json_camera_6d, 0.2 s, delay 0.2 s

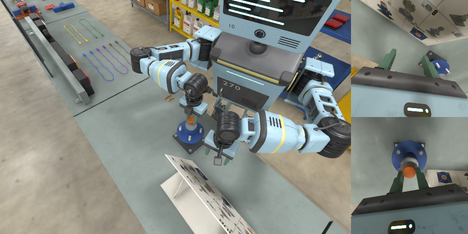R 75 9 872, 0 61 79, 80 48 -36, 32. L 160 155 743, 0 61 79, -84 -43 34, 68. Base. Camera 882, 0 -60 -80
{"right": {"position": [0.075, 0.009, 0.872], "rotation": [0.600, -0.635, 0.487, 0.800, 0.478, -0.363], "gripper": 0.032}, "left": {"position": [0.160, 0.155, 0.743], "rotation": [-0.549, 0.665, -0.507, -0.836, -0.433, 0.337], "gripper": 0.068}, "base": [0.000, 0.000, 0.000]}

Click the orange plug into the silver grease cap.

{"right": {"position": [0.075, 0.012, 0.876], "rotation": [0.600, -0.635, 0.487, 0.800, 0.478, -0.363], "gripper": 0.000}, "left": {"position": [0.160, 0.155, 0.743], "rotation": [-0.549, 0.665, -0.507, -0.836, -0.433, 0.337], "gripper": 0.068}, "base": [0.000, 0.000, 0.000]}
